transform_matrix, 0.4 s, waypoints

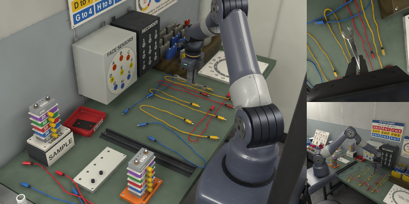R 452 -385 94, 0 0 -100, -9 -100 0, 12. Base. Camera -93 826 943, 42 -69 -59, -85 -52 1
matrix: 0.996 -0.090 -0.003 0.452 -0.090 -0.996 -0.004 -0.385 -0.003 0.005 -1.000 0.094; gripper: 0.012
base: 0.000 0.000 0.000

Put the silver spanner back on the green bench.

matrix: 0.997 -0.074 0.001 0.452 -0.074 -0.997 -0.005 -0.385 0.001 0.005 -1.000 0.026; gripper: 0.000
